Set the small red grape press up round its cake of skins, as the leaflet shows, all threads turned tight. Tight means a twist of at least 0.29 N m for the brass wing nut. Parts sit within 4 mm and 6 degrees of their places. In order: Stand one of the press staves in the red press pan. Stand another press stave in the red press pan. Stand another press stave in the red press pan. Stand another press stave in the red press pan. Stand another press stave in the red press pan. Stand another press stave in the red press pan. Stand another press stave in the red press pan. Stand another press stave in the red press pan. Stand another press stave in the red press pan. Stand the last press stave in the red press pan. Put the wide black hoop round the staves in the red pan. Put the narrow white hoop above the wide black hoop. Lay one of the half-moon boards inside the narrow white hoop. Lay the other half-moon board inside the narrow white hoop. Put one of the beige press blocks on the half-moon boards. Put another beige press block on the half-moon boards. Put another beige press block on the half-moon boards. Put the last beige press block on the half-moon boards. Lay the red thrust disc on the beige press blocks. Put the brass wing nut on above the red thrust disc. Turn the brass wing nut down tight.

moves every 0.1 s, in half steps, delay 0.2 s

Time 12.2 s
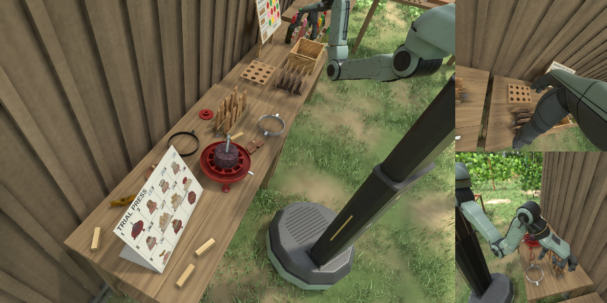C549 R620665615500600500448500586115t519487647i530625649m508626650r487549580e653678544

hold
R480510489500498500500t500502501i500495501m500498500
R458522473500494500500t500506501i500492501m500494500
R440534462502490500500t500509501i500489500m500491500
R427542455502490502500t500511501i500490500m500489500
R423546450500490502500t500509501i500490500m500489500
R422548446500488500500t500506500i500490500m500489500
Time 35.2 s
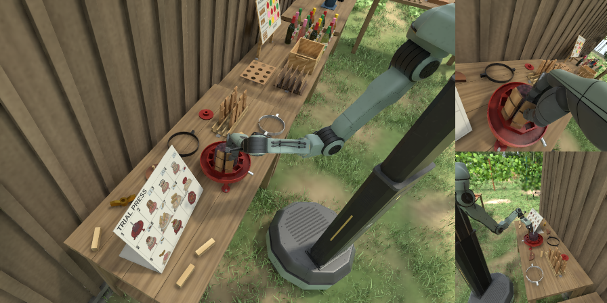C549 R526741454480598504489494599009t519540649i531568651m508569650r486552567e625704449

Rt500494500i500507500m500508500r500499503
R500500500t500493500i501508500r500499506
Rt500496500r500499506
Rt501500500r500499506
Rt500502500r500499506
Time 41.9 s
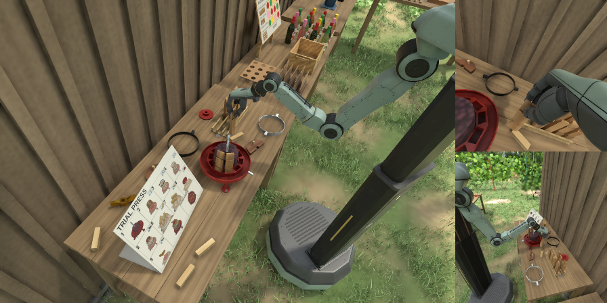C549 R531732513486598489417494556005t520544648i530569650m509567650r486551568e641712478

R539490400498508498500
R535492398498508498500
R526496395500508498500
R514498395500510498500
R493502402498510500500
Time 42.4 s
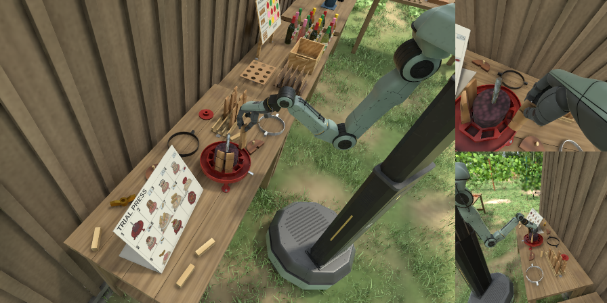C549 R544728482486599491423495563005t520544648i530569650m509567650r486551567e653716466

R468508416498508502500
R457512437500508502500
R463520463500506502500
R475520481
R491510493
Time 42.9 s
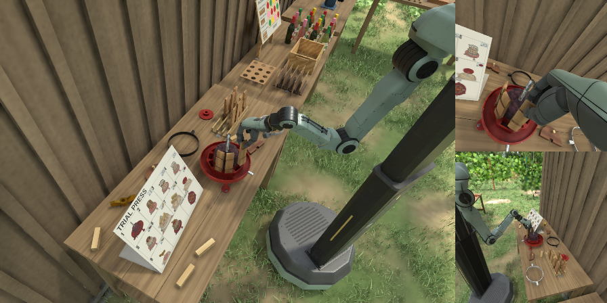C549 R538730460484598493429493570005t520544648i530569650m509567650r486551567e648714460

hold
hold
hold
hold
R500500500500498500500
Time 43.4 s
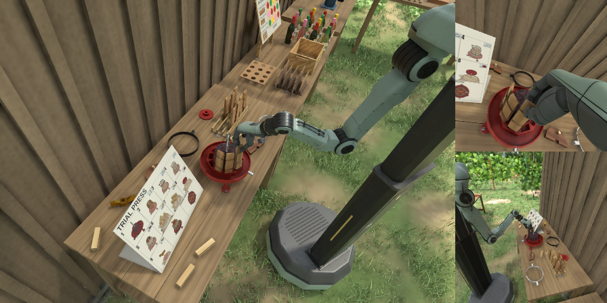C549 R536732458483598492429493571005t520544648i530569650m509567650r486551567e647714460

R500500502500494502500
R500502502502490502500
R500504500502490500500
R498504500500492500500
R498508500
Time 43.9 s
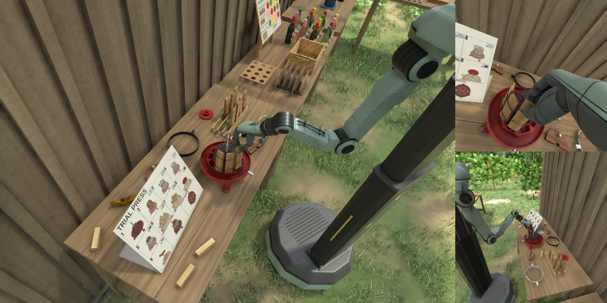C549 R536732459483598492426492567005t520544648i530569650m509567650r486551567e648715460

R500510500
R502512500
R502512500
R500510500
R500510500t501521492i499490496m498488494
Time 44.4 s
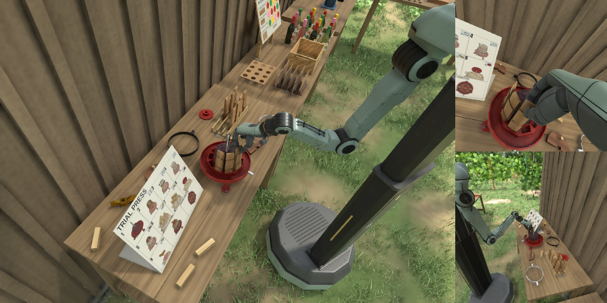C549 R536735459483598492424492565005t520544648i530569650m509567650r486551567e650715461

R500510500
R500510500
R500510500
R500510502
R502510502
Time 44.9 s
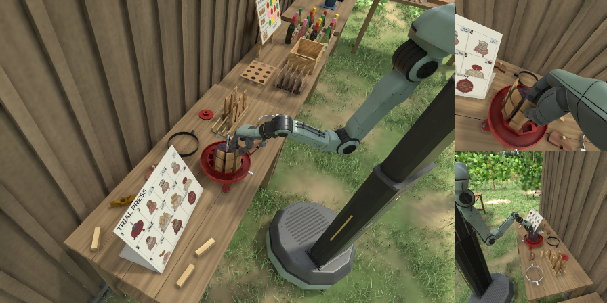C549 R536738459483598492424492565005t519544648i531569650m507567650r486551567e651715461

R502510500
R500506500
R500502500
hold
hold
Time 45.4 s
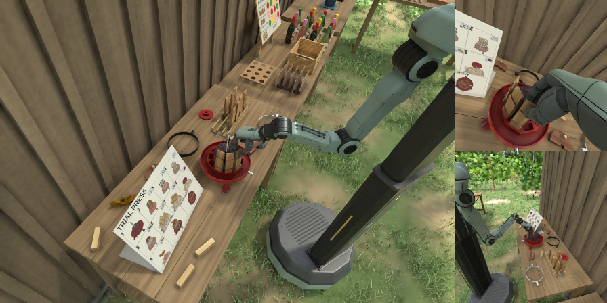C549 R536741459483598492424492565005t519544648i531569650m507567650r486551567e652715461

Rt501512496i499495498m500493497
Rt500501500i500499500m500499500
Rt500499500i500501500m500501500
hold
Rt500500499i500501500m500501500
Rt500499500i500501500m500501500
Rt500496500i500505500m500505500
Rt500493500i500507500m500509499r500498505
R500500500t500495500m500507499r500497508
Ri500502500r500498509
Rm501500500r500499507
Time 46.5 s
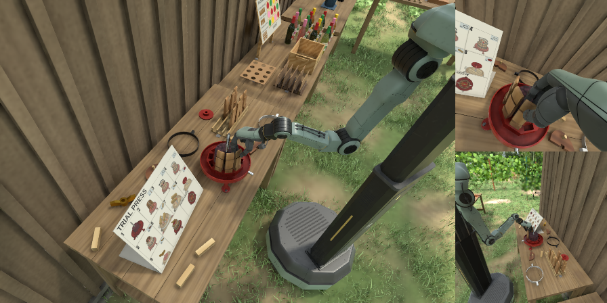C549 R536741459483598492424492565020t519536649i531576650m507575650r486550570e652715461

hold
R500490500r500500502
R500470500r500500501
R505458507r500500501
R515460522502498500500
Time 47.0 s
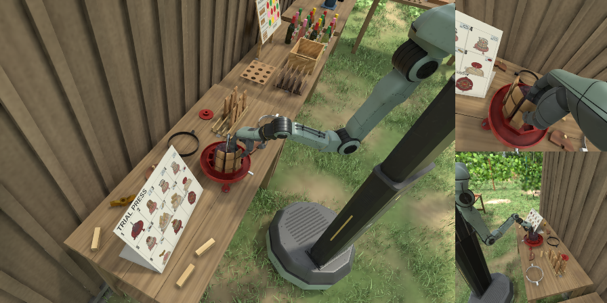C549 R536740459483598492424492565023t519535649i531577650m508577650r486548579e651715461

R518468546504496497500
R518482574503494495500
R513494595503492495500
R502500605503492495500
R496504605503494495500
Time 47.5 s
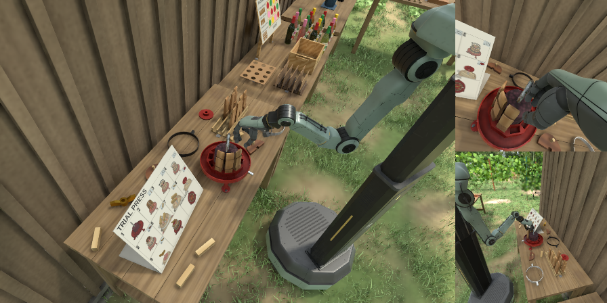C549 R540731472485599493422492562023t519535649i531577650m508576650r486548580e652715465

R492508606506494497500
R490508606506492497500
R490508606505492495500
R491510608505494495500
R491510608506494497500
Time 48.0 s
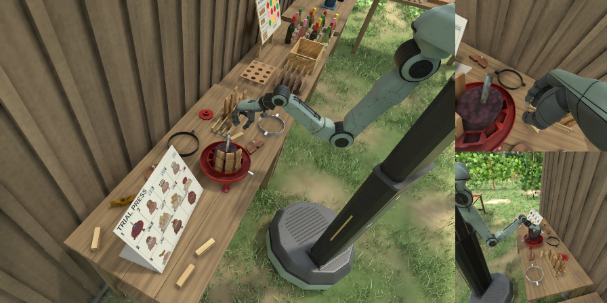C549 R538732498489599495417493556023t519535649i531577650m508576650r486548580e648714471

R490512606506492497500
R490514604506492497500
R492516602506494497500
R491522596506494497500
R492530578506494497500
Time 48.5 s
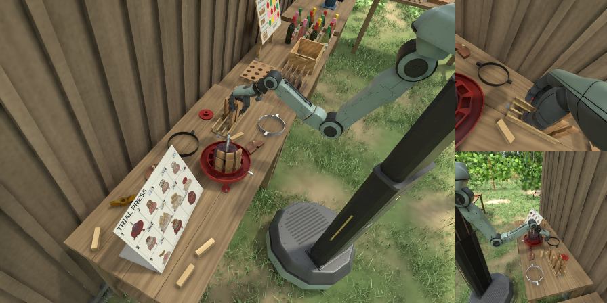C549 R535736529493600499413495549023t519535649i531577650m508576650r486548580e639710483

R495538551
R497542525
R499544506502500502500
R500544498
R500542498
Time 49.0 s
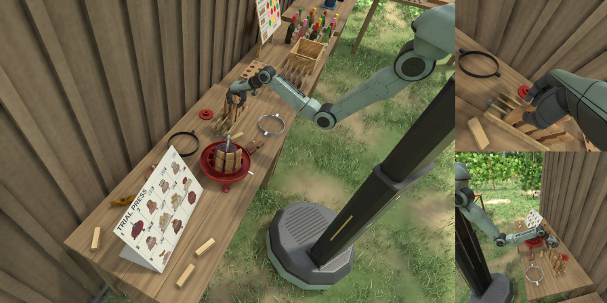C549 R533745548496600501411495545023t519535649i531577650m508576650r486548580e635707491

R500532500
hold
R500502498
hold
hold
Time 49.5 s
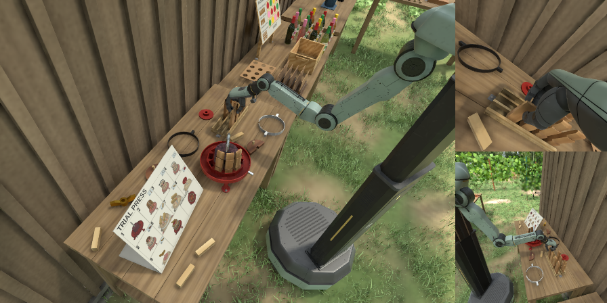C549 R533754548495600502411495545023t519535649i531577650m508576650r486548580e636708490

hold
Rt500501500i500499500m500499500
Rt500505500i500496500m500495500
hold
Rt500505500i500495500m500495500
Rt500504500i500495500m500495500
Rt500504500i500495500m500495500
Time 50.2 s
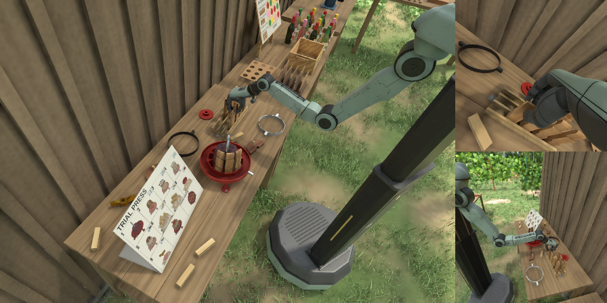C549 R533754547495600502411494545016t519539649i531574650m508573650r486548580e636708490

Rt500504500i499495500m500495500
Rt500499500i499495500m500500499
Rt501505498i499498499m499498498
Rt502514496i499496498m499494497r500500497
Rt503523492i498493496m499490496r500500496
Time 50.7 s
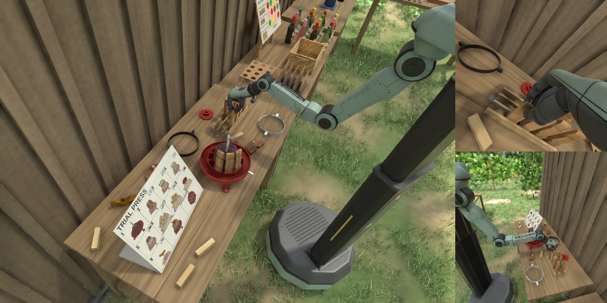C549 R533754547495600502411494545008t519541649i531568650m509568650r486548580e636708490

Rt503523492i498490496m499489496
R500496500t502522492i498489496r500500497
R500480500r500500497
R500462500r500500497
R497452496500498500500m500490495r500501497
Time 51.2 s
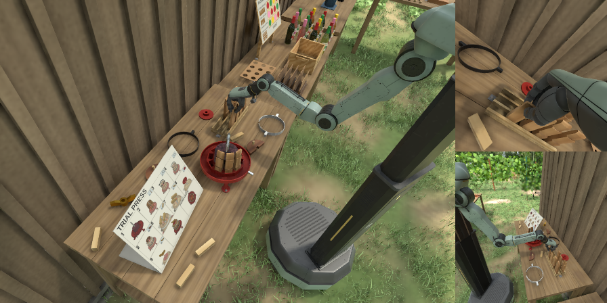C549 R533754547495600502411495545005t520544648i530568650m507567650r486548575e636708490

R494448489500496500500r500501497
R483452468500490500500
R472460445500482500500r500501497
R461466425500476500500
R456472413500474500500
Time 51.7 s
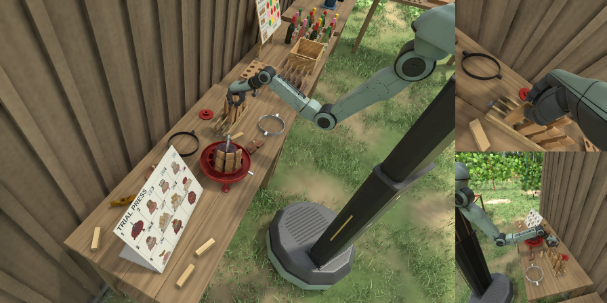C549 R531741544494600502409494541005t519544648i530568650m508567650r486549571e635707490

R453476410500472500500r500502498
R453480408500470502500
R453482408500470502500
R455484407498470502500
R455482407498470502500
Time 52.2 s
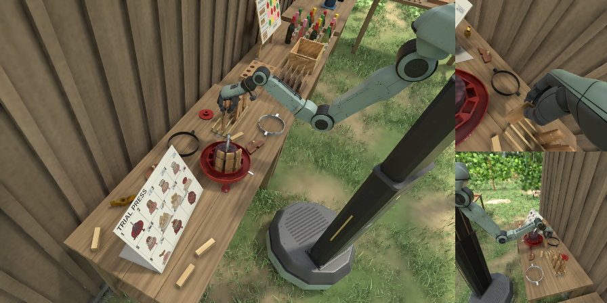C549 R520734520493600502402493517005t519544648i530568650m508567650r486552567e629705485

R455484407498470502500
R457488405498470500500
R459488405500470500500
R467492404500468502500
R477496402498468502500
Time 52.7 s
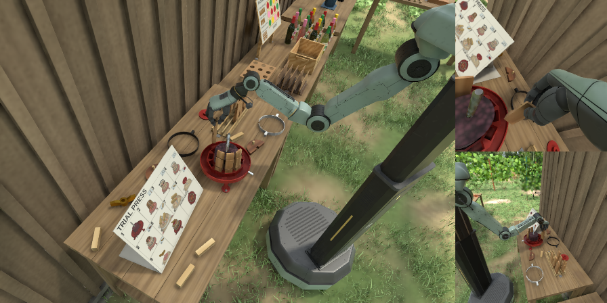C549 R507730493492600500401492488005t519544648i530568650m508567650r486552567e620701480

R498500409498470500500t501522492
R517504419498472498500
R524514442497480496500
R520520467500488498500
R512516486
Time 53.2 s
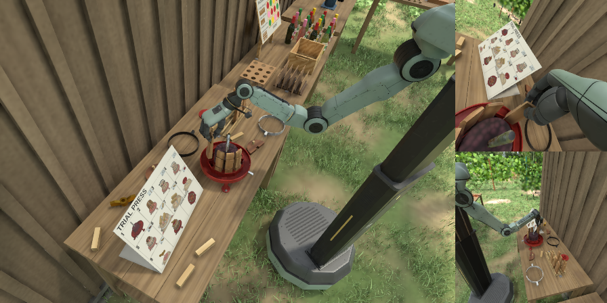C549 R505730466494600497410493458005t519544648i530568650m508567650r486552567e616700473

R504506497498498500500
hold
hold
hold
R502502500502498498500
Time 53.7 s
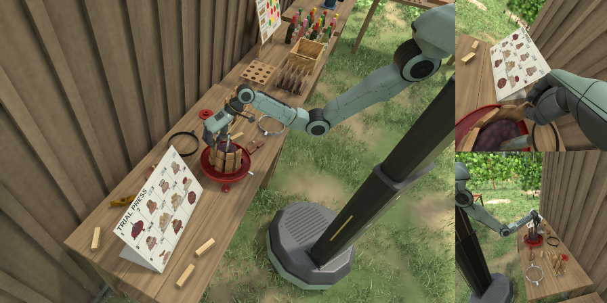C549 R507732463494600497411493454005t519544648i530568650m508567650r486552567e617700473

R500504500504494497500
R500506498504494499500
R500508498
R500510500
R502510500
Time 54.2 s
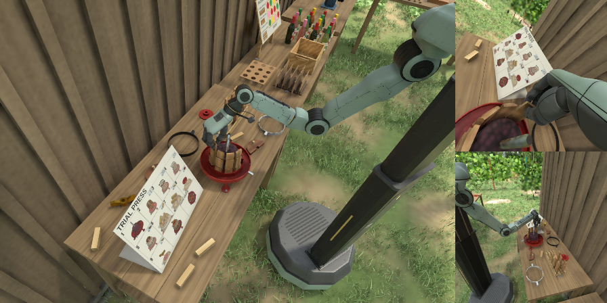C549 R507733463495600499413495451005t519544648i530568650m508567650r486552567e616700472

R502510500
R500512500
R500512500
R500510500
R500510500
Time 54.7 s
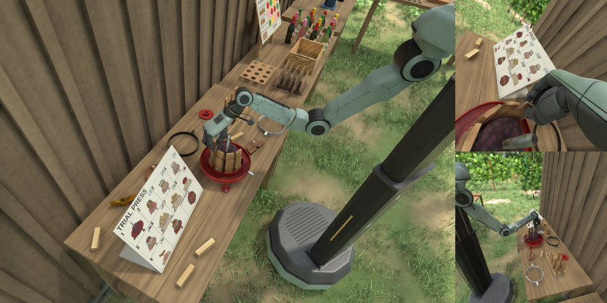C549 R507737463495600499413495451005t519544648i530568650m508567650r486552567e617700472

R500510500t500522492i499491496
R500510500
R500510500
R502510500
R502508500
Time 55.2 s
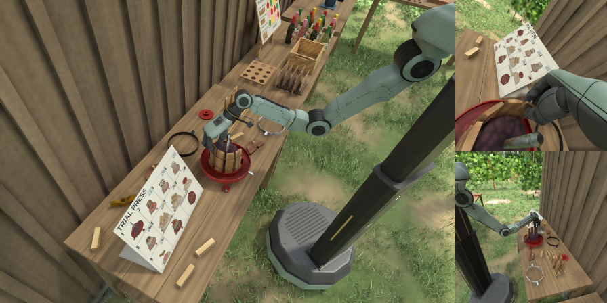C549 R507740463495600499413495451005t519544648i531567649m508567650r486552567e617701472

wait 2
Rt500511497i499495499m500495498
Rt500499500i500499500m500499500
Ri500501500m500501500
hold
Rt500500499i500501500m500501500
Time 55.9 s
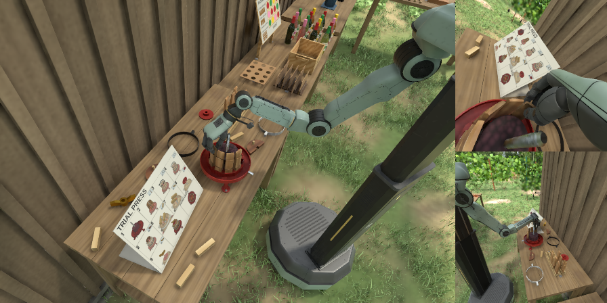C549 R507741463495600499413495451007t519542649i532568650m508568650r486552567e618701472

Ri500501500m500501500
Rt500496500i500505500m500505500r500500501
Rt500493500i500508500m500509499r500498505
Rt500494500m500507499r500499506
Rt500497500i499503500m500504500r500499506
Rr500499506
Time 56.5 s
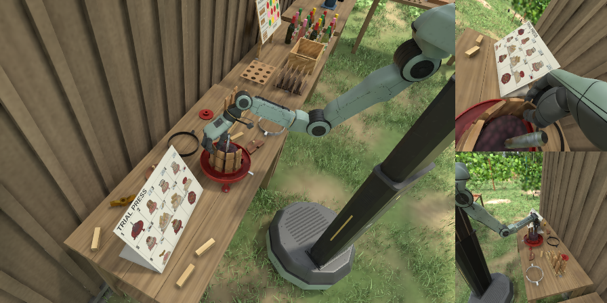C549 R507741463495600499413495451016t519538648i532573649m508573650r486551568e618701472

Rr500499505
R500488502r500498505
R500468502
R495458509500502500500
R491458519500506498500
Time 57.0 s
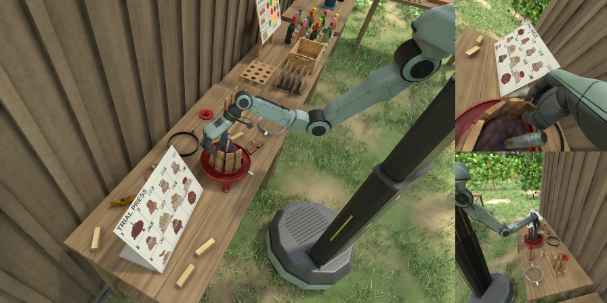C549 R507739463495600499413495451023t519535648i531576649m508577650r486549579e617701472

R492466544498512498500
R500478571496518499500
R508490590495522497500
R516496601496526499500
R520502604496528499500
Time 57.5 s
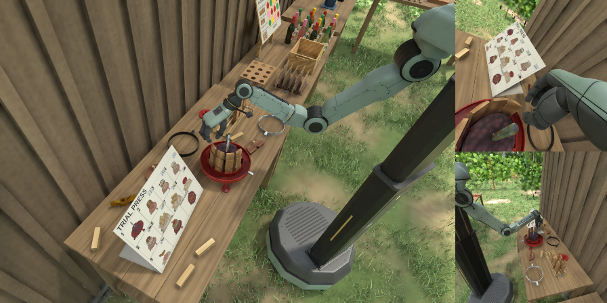C549 R506731472496600498409495459023t519535648i531576649m508577650r486548579e615699476

R520506604496526499500
R520506602496526499500
R522508602496528499500
R522508602496528501500
R522508602496526501500
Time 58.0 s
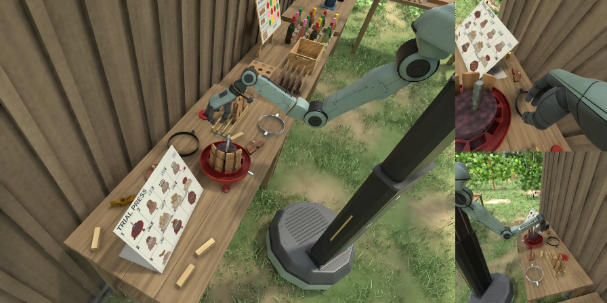C549 R510731501496600493401495484023t519535648i531576649m508577650r486548579e619699486

R522508604496526501500
R522508604496528501500
R520510602496528501500
R522510602496526501500
R522512602496526501500
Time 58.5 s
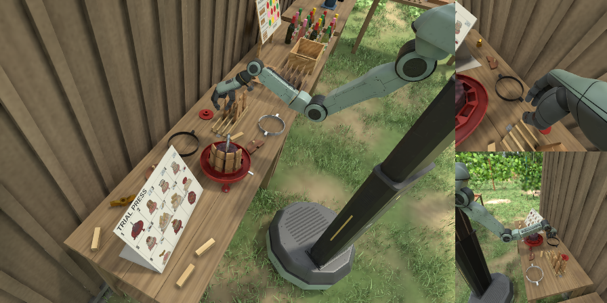C549 R516734533493599489401495513023t519535648i531576649m508577650r486548579e622698497

R522512602498528500500
R521518596498526502500
R518524588498524502500
R513530569498518502500
R510538541500512502500
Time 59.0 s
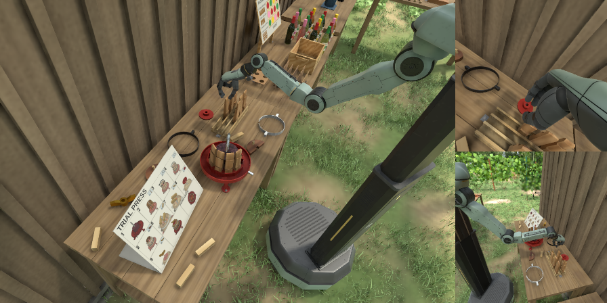C549 R522738561489599487408495538023t519535648i531576649m508577650r486548579e623694508

R505542520
R501544506
R500540500
R500538498
R500530498
